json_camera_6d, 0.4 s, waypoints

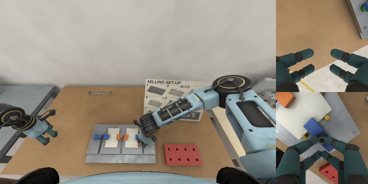R 45 272 540, 0 65 76, 65 -58 49, 12, tips 18 -14 131, 19 14 131, -19 5 128, -19 -7 128. L -449 218 479, -1 64 77, 82 44 -37, 29, tips 19 23 109, 19 -23 109, -19 -23 109, -19 23 109. Base. Head 0 50. Camera 669, 0 -64 -76
{"right": {"position": [0.045, 0.272, 0.540], "rotation": [-0.756, -0.499, 0.422, 0.654, -0.578, 0.488], "gripper": 0.012, "thumb": [0.018, -0.014, 0.131], "index": [0.019, 0.014, 0.131], "middle": [-0.019, 0.005, 0.128], "ring": [-0.019, -0.007, 0.128]}, "left": {"position": [-0.449, 0.218, 0.479], "rotation": [0.575, -0.624, 0.528, 0.818, 0.445, -0.365], "gripper": 0.029, "thumb": [0.019, 0.023, 0.109], "index": [0.019, -0.023, 0.109], "middle": [-0.019, -0.023, 0.109], "ring": [-0.019, 0.023, 0.109]}, "base": [0.000, 0.000, 0.000], "head": [-0.001, 0.868]}

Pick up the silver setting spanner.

{"right": {"position": [0.046, 0.256, 0.519], "rotation": [-0.756, -0.501, 0.422, 0.655, -0.578, 0.486], "gripper": 0.027, "thumb": [0.019, -0.023, 0.131], "index": [0.019, 0.022, 0.131], "middle": [-0.019, 0.017, 0.129], "ring": [-0.019, -0.018, 0.130]}, "left": {"position": [-0.449, 0.218, 0.479], "rotation": [0.575, -0.624, 0.529, 0.818, 0.445, -0.364], "gripper": 0.030, "thumb": [0.019, 0.023, 0.109], "index": [0.019, -0.023, 0.109], "middle": [-0.019, -0.023, 0.109], "ring": [-0.019, 0.024, 0.108]}, "base": [0.000, 0.000, -0.001], "head": [0.000, 0.868]}
